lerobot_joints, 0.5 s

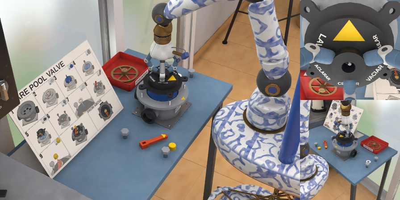R joints -14 12 -6 113 1 55 -53, 448 55 165, 0 0 -100, 51 86 0, 38, tips 0 -30 133, 23 14 132, -21 12 131. Torso joints 490. Base. Camera -188 1262 1195, 38 -66 -64, -87 -49 0
{"j1.pos": -13.7, "j2.pos": 12.2, "j3.pos": -6.2, "j4.pos": 112.8, "j5.pos": 1.5, "j6.pos": 55.2, "j7.pos": -52.8, "grip.pos": 27, "thumb_x.pos": 0.0, "thumb_y.pos": -30.0, "thumb_z.pos": 132.8, "index_x.pos": 23.0, "index_y.pos": 13.7, "index_z.pos": 131.8, "middle_x.pos": -20.8, "middle_y.pos": 11.7, "middle_z.pos": 130.9, "t1.pos": 489.8, "forward.pos": 0.0, "left.pos": 0.0, "turn_left.pos": 0.0}

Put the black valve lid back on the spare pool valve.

{"j1.pos": -14.8, "j2.pos": 13.2, "j3.pos": -7.5, "j4.pos": 113.8, "j5.pos": 2.0, "j6.pos": 53.2, "j7.pos": -53.2, "grip.pos": 16, "thumb_x.pos": 0.0, "thumb_y.pos": -20.6, "thumb_z.pos": 128.3, "index_x.pos": 10.0, "index_y.pos": 4.8, "index_z.pos": 123.7, "middle_x.pos": -9.8, "middle_y.pos": 5.7, "middle_z.pos": 124.9, "t1.pos": 489.9, "forward.pos": 0.0, "left.pos": -0.1, "turn_left.pos": 0.0}
